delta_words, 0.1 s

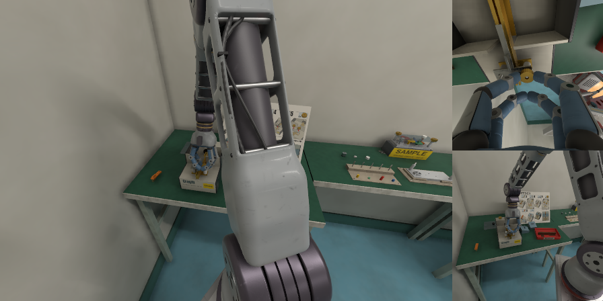R -92 462 513, -8 96 -28, 96 0 -27, 18, tips 18 -18 146, 18 16 146, -18 5 142, -18 -7 143. Base. Head -50 37. Camera 1388, 0 60 80, 100 0 0

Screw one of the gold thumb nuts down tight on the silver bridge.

R left 8 away 4 cw 31 close 15t500512496i500484494m500495498r500505498 B500500500
